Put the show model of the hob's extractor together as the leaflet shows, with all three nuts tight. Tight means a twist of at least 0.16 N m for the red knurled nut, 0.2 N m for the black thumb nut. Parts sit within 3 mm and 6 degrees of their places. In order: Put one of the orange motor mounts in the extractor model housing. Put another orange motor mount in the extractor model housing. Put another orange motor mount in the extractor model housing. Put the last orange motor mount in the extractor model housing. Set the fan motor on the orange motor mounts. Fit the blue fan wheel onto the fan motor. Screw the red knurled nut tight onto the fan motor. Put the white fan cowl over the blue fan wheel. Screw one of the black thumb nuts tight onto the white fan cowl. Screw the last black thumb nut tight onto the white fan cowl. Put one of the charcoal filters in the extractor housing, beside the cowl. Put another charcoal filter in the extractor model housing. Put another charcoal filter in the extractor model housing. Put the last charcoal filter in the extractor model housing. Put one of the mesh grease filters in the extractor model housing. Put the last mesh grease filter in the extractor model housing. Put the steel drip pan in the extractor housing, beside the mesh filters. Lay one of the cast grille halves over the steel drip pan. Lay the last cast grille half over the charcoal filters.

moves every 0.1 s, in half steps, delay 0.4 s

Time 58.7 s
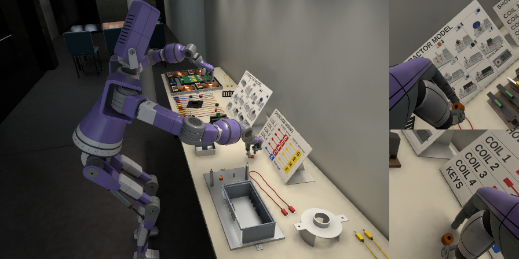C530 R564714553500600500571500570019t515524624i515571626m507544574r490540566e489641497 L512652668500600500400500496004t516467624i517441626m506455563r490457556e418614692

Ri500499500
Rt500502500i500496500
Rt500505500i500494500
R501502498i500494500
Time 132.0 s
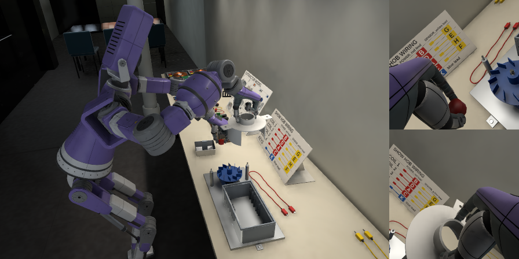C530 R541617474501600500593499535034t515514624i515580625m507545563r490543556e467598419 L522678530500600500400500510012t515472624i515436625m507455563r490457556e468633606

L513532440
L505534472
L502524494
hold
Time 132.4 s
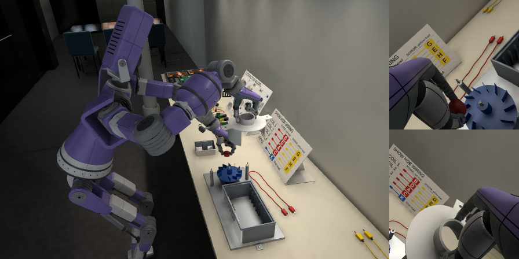C530 R541617474501600500593499535034t515514624i515580625m507545563r490543556e467598419 L527680508500600500400500510012t515472624i515436625m507455563r490457556e475634584

hold
hold
L500502503
L502506501
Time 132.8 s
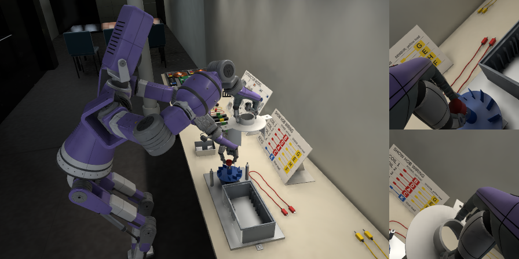C530 R541617474501600500593499536034t515514624i515580625m507545563r490543556e467598419 L528686502500600500400500510012t515472624i515436625m507455563r490457556e475636575

L503510500
L503510500502500501500
L502510501
L500512500
L500512500
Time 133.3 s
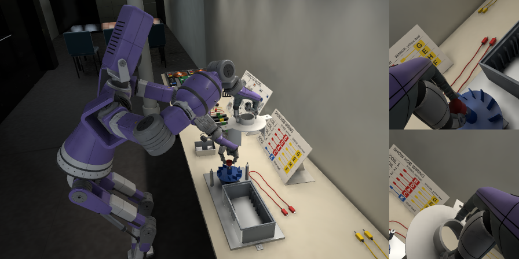C530 R541617474501600500593499536034t515514624i515580625m507545563r490543556e467598419 L528687502500600500400500510012t515472624i515436625m507455563r490457556e475637576

L500512500
L500512500
L500514500
hold
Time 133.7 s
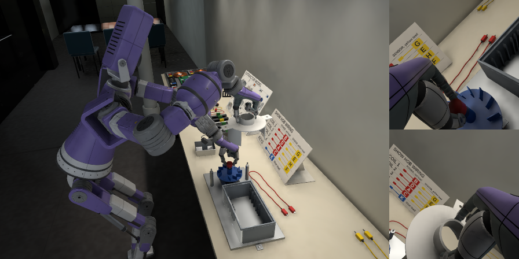C530 R541617474501600500593499535034t515514624i515580625m507545563r490543556e467598419 L529689502500600500400500510012t515472624i515436625m507455563r490457556e474638575

hold
hold
Lt501486496i502513496
Lt501497499i501503499m500500502r500500501
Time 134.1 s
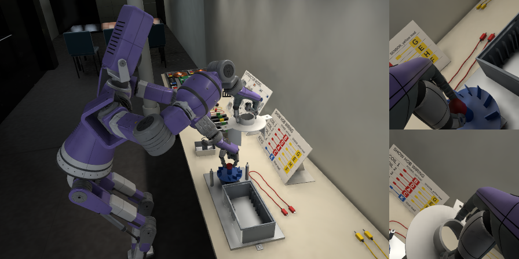C530 R541617473501600500593499535034t515514624i515580625m507545563r490543556e467598419 L529691502500600500400500510012t515472624i515436625m507455563r490457556e474639575

Lt500505500i500495500r500501502
Lm500500503r500501503
hold
Lm500500502r500500502
Lm500500502
Rt500518497 Lt500498500i500503500r500500502
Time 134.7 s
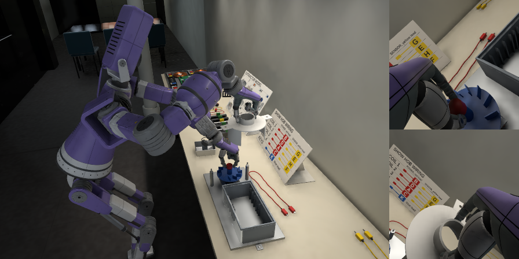C530 R541617474501600500593499536034t515514624i515580625m507545563r490543556e467598419 L529691502500600500400500510016t516475624i515433625m507455565r490458557e474639575

Lt501491499i501509499m500500502
Lt501484497i502515497
Lt501483496i502516496
Lt497485497i502516496
Lt497485496i503516495
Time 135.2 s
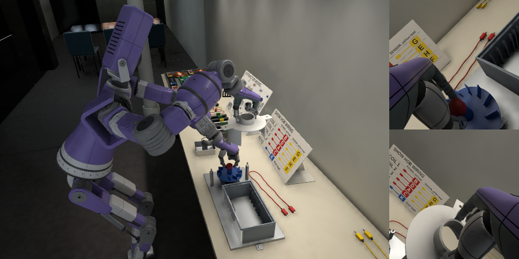C530 R541617474501600500593499536033t515514624i515580625m507545563r490543556e467598419 L529691502500600500400500510017t515476624i515432625m507455568r490458560e474639575

Lt497484496i504516495r500500501
Lt497483496i504516495m500500501
Lt498482496i504517495
Lt498481496i503517495
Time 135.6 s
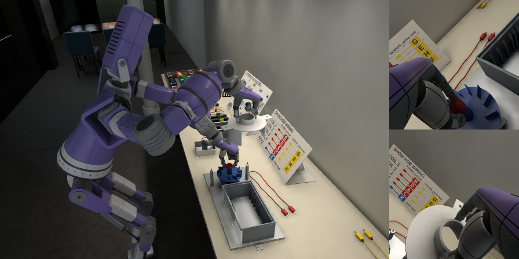C530 R541617474501600500593499535033t514514624i515580625m507545563r490543556e467598419 L529691502500600500400500510012t514472624i515435626m507456569r490458561e474639575

Li502518495
Lt502481497
Li498517495
Lt496499500i503501499
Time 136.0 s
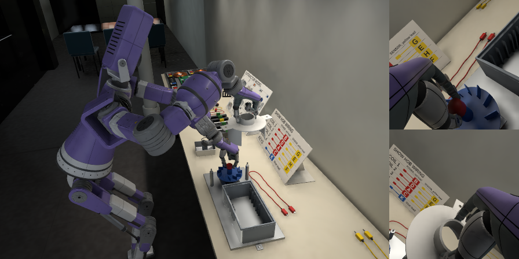C530 R541617473501600500593499535033t514514624i515580625m507545563r490543556e467598419 L529691502500600500400500510010t508471624i522437626m507456570r490458562e474639575

Lt495501500i504499500
L500502500t497503500i502497500
Lt503506500i497495500
Lt510508500i491492500
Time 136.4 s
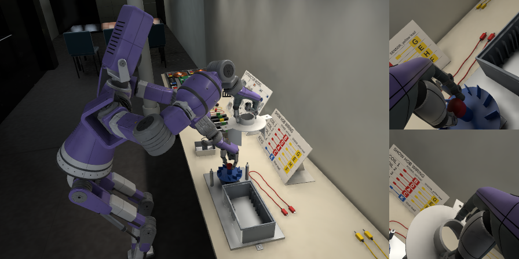C530 R541617474501600500593499536033t514514624i515580625m507545563r490543556e467598419 L529691502500600500400500510004t502467624i529441626m507455570r490458562e474639575

Lt515507500i487493500
Rt502518497 Lt512503500i488497500
Lt507496499i493505499
Lt503488497i498513497
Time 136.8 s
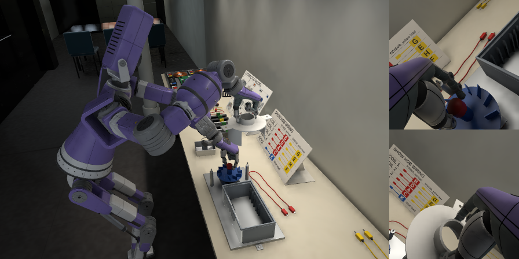C530 R541617474501600500593499536033t514514624i515580625m507545563r490543556e467598419 L529692502500600500400500510010t501471624i529437626m507455570r490458562e474639575

Lt502484496i502516496
Lt499485497i503516496
Lt498485497
Lt497484496i503516495
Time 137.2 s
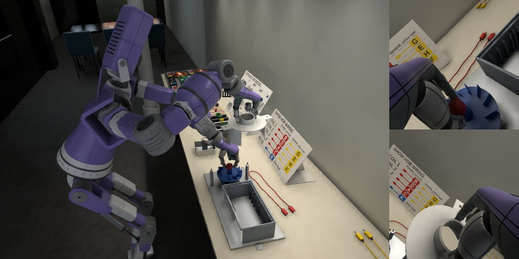C530 R541617474501600500593499535034t515514624i515580625m507545563r490543556e467598419 L529692502500600500400500510013t515473624i515434625m507456570r490458562e474639575

Lt498484496i504516495
Lt498483496i504517495
Lt499482496i504517495
Lt500482497i502518495
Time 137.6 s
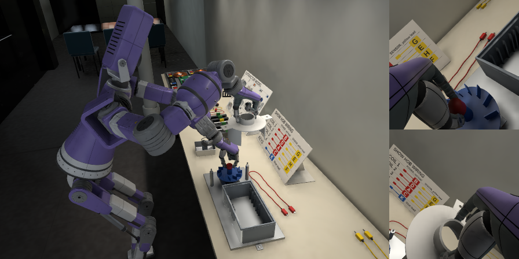C530 R541617474501600500593499536034t515514624i515580625m507545563r490543556e467598419 L529691502500600500400500510012t513472624i516435626m507455570r490458562e474639575

Lt502482497
Lt504482497i498517495
Lt497498500i503503500
Lt496501500i505500499
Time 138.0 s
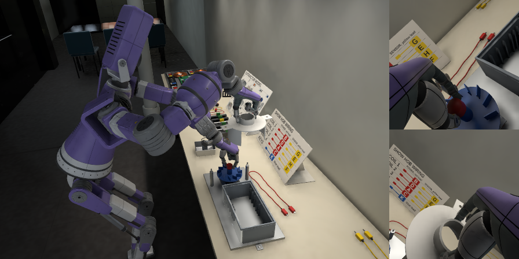C530 R541617474501600500593499535034t515514624i515580625m507545563r490543556e467598419 L529692502500600500400500510008t506469624i524437626m507455570r490458562e474639575

Lt496502500i504498499
Lt501504500i500496500
Lt507507500i493493500
L500500500t513508500i487493500
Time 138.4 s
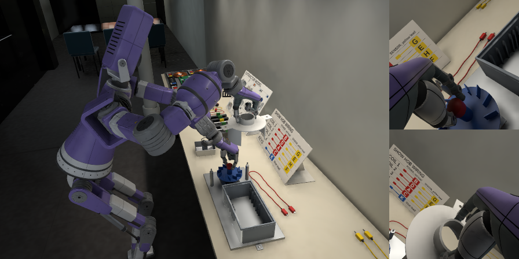C530 R541617474501600500593499536034t515514624i515580625m507545563r490543556e467598419 L529691502500600500400500510005t500467624i530440626m507455570r490458562e474639575

Lt514506500i486495500
Lt510500499i492501499
Lt505491498i497509498
Lt502484497i501516497
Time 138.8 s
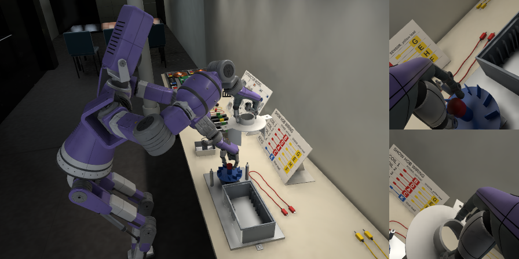C530 R541617474501600500593499536034t515514624i515580625m507545563r490543556e467598419 L529692502500600500400500510012t503472624i527435625m507455570r490458562e474639575

Lt498484496i502517496
hold
Lt497484496i503516495
Li504516495
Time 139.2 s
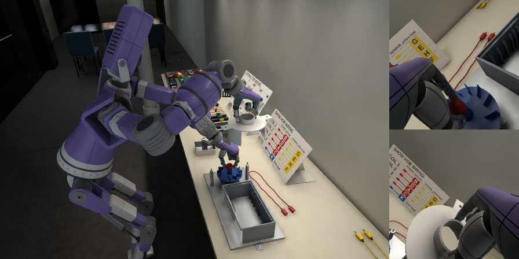C530 R541617474501600500593499536034t515514624i515580625m507545563r490543556e467598419 L529692502500600500400500510014t515473624i515434625m507455570r490458562e474639575

Lt498483496i504517495
Lt499482496i504517495
Lt500481497i503517495
Lt501481497i501517495
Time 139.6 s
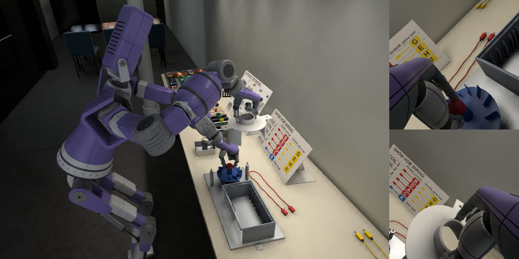C530 R541617473501600500593499535034t515514624i515580625m507545563r490543556e467598419 L529692502500600500400500510012t512472624i516435625m507455570r490458562e474639575

Li499517495
Lt497497500i503503500
Lt497500500i504501500
Lt496502500i504499500
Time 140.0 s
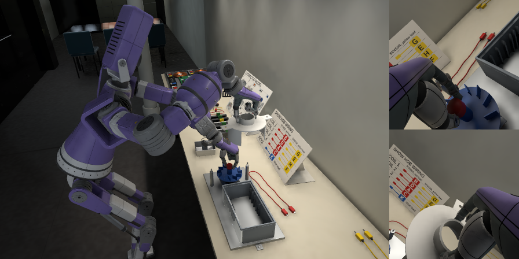C530 R541617474501600500593499535034t515514624i515580625m507545563r490543556e467598419 L529692502500600500400500510007t505469624i525438626m507455570r490458562e474639575

Lt498503500i501497500
Lt504506500i496494500
Lt511507500i489492500
Lt515506500i486494500
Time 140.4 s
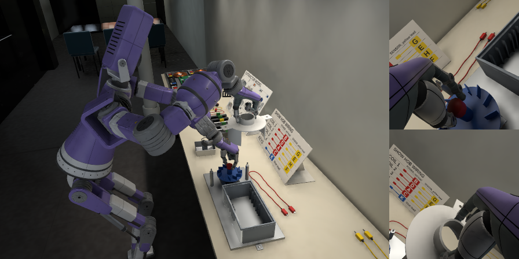C530 R541617474501600500593499536034t515514624i515580625m507545563r490543556e467598419 L529691502500600500400500510005t500468624i530440626m507455570r490458562e474639575

Lt511502499i489498499
Lt506495499i495506499
Lt503487497i500514497
Lt502484496i502517496
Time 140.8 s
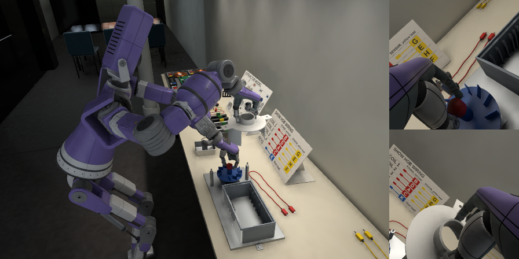C530 R541617474501600500593499536034t515514624i515580625m507545563r490543556e467598419 L529692502500600500400500510015t507474624i523433626m507455570r490458562e474639575

Lt498485497i502516496
Li503516496
Lt498484496i504516495
Lt498483496
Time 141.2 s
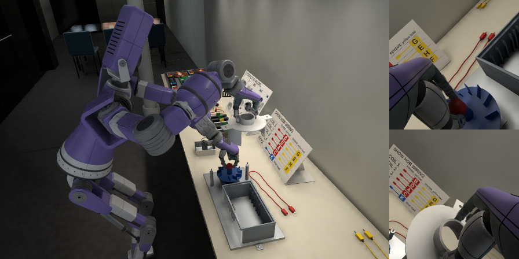C530 R541617474501600500593499536034t515514624i515580625m507545563r490543556e467598419 L529692502500600500400500510013t514473624i516435625m507455570r490458562e474639575

Lt498482496i503517494
Li503517495
Lt500481497i502518495
Lt502481497i500518495
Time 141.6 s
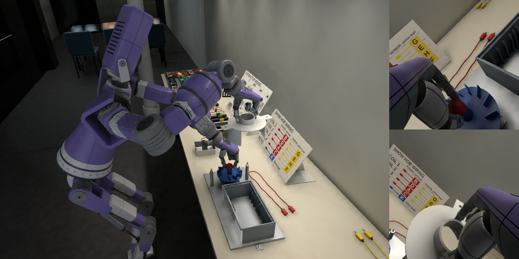C530 R541617474501600500593499536034t515514624i515580625m507545563r490543556e467598419 L529691502500600500400500510012t511472624i519436626m507455570r490458562e474639575

hold
Lt497499500i502502500
Lt497502500i504499499
Lt497503500i503498499
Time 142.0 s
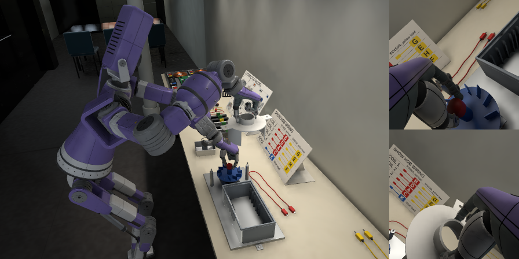C530 R541617474501600500593499536034t515514624i515580625m507545563r490543556e467598419 L529691502500600500400500510007t504468624i526439626m507455570r490458562e474639575

Lt502505500i499495500
Lt509508500i492492500
Lt514508500i486493500
Lt513505500i487496500
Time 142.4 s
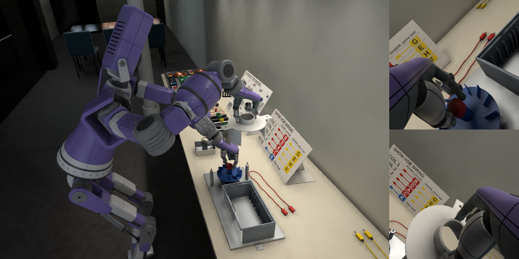C530 R541617474501600500593499536034t515514624i515580625m507545563r490543556e467598419 L529692502500600500400500510005t499467624i531440625m507455570r490458562e474639575

Lt508498499i492503499
Lt504489498i498511498
Lt502483497i501516497
Lt498484496i502516496
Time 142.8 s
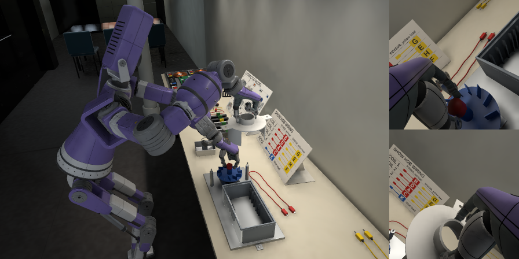C530 R541617474501600500593499536034t515514624i515580625m507545563r490543556e467598419 L529692502500600500400500510017t510475624i520432625m507455570r490458562e474639575

Li503516496
Lt498485496i504516495
Lt498484496i504516495
Lt498483496i504517495
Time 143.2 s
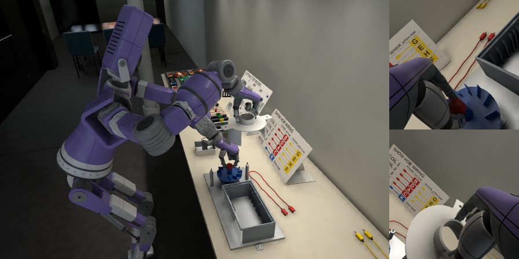C530 R541617474501600500593499536034t515514624i515580625m507545563r490543556e467598419 L529692502500600500400500510012t514472624i515435625m507456570r490458562e474639575

Lt498482497i503517495
Lt499481497i503518495
Lt501481497i501518495
Lt503481497
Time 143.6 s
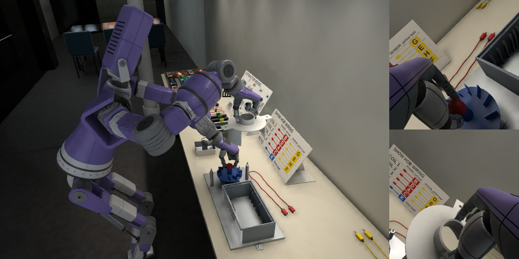C530 R541617474501600500593499536034t515514624i515580625m507545563r490543556e467598419 L529692502500600500400500510011t511472624i518436626m507455570r490458562e474639575

Lt497497500i502503500
Lt496500500i503500500
Lt496502500i504499500
Lt500503499i501497499
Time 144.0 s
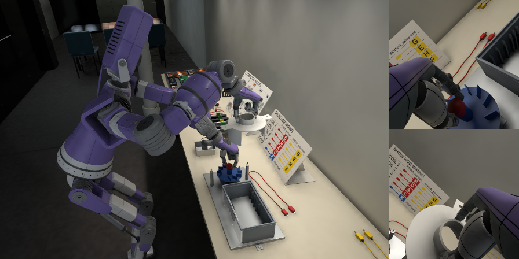C530 R541617474501600500593499535034t515514624i515580625m507545563r490543556e467598419 L529691502500600500400500510006t503468624i527439626m507455570r490458562e474639575

Lt506507499i495494499
Lt512508500i488492500
Lt514507500i486494500
Lt511501500i490500500
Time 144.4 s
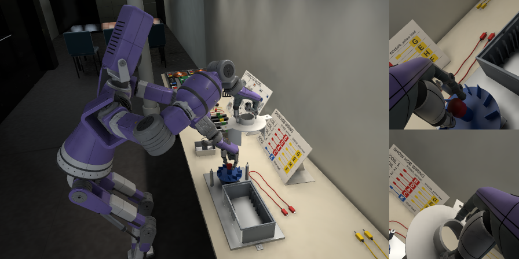C530 R541617474501600500593499536034t515514624i515580625m507545563r490543556e467598419 L529692502500600500400500510006t498468624i531439626m507455570r490458562e474639575

Lt506493499i496508499
Lt503485497i501515497
Lt502483496i502516496
Lt498485496i502516495
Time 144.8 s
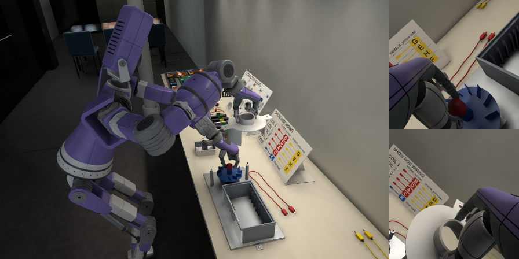C530 R541617474501600500593499536034t515514624i515580625m507545563r490543556e467598419 L529692502500600500400500510018t512476624i518431625m507455570r490458562e474639575

Li503516495
Lt497484496i504516495
Lt497483496i504516495
Lt498482497i504517495
Lt499482497
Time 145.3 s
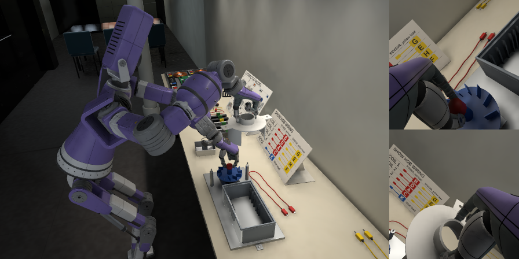C530 R541617474501600500593499535034t515514624i515580625m507545563r490543556e467598419 L529692502500600500400500510012t514472624i515435625m507455570r490458562e474639575

Lt500481497i501518495
hold
Lt504482497i498517495
Lt497499500i503502500
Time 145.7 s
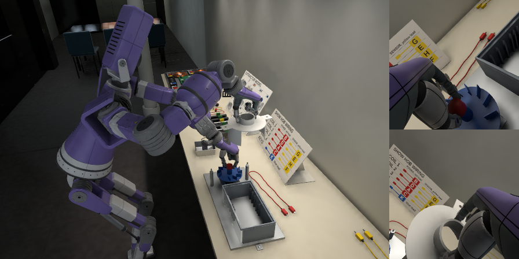C530 R541617474501600500593499535034t515514624i515580625m507545563r490543556e467598419 L529692502500600500400500510009t507470624i523437626m507455570r490458562e474639575

Lt496501500i505499500
Lt497503500i502497500
Lt503506499i497494499
Lt510508500i490493500
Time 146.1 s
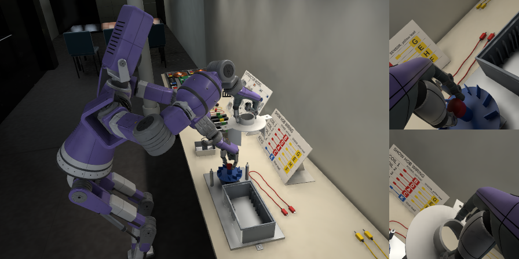C530 R541617474501600500593499536034t515514624i515580625m507545563r490543556e467598419 L529691502500600500400500510004t501467624i528441626m507455570r490458562e474639575

Lt514507500i486493500
Lt512503500i488497500
Lt508496499i494504499
Lt504488498i499512498
